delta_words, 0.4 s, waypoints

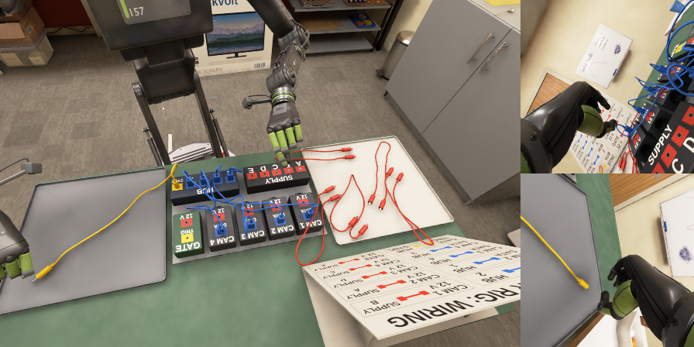R -474 550 125, -26 91 -33, 79 0 -61, 13, tips 18 27 107, 17 67 108, 7 43 74, -10 40 66, -21 39 59. L 85 466 360, 29 65 -71, 32 63 71, 12, tips 15 -27 124, 15 -66 125, 6 -43 74, -10 -41 66, -21 -39 59. Base. Camera 625, 4 82 56, 100 -5 0

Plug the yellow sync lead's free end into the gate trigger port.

R right 2 down 71 near 1 tipnear 20 ccw 1 tipleft 15 close 1t500500500i500500501m500500500r500500500l500500500 L right 0 tipaway 0 open 1t500500500i500500500m500500500r500500499l501501499 B500500500
